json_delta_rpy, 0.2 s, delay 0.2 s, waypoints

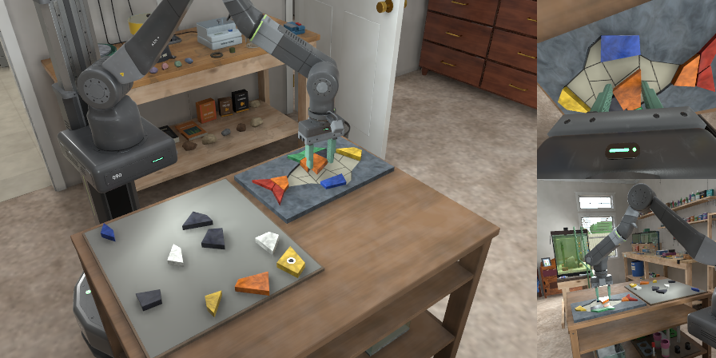R 556 346 49, 0 0 -100, -27 -96 0, 51. Base. Camera 1300 -426 719, -65 52 -56, 64 77 -3

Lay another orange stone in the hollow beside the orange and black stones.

{"arm": {"position": {"x": -1.4, "y": -1.3, "z": -2.6}, "grip": 0.38}, "base": {"forward": 0.1, "left": -0.2, "turn_left": 0.0}}
